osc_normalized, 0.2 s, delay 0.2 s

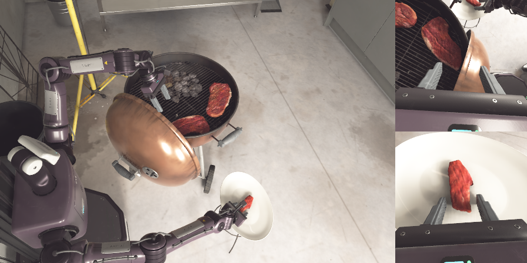R 816 -118 415, 63 34 -70, 47 -88 0, 56. L 516 262 848, 34 -32 -88, -58 -81 7, 70. Camera 361 -524 1788, 22 53 -82, 96 -26 9

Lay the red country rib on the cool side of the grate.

[0.000, 0.000, 0.000, -0.008, 0.005, 0.003, 0.63, 0.000, 0.000, 0.000, 0.000, 0.000, 0.000, -0.27]
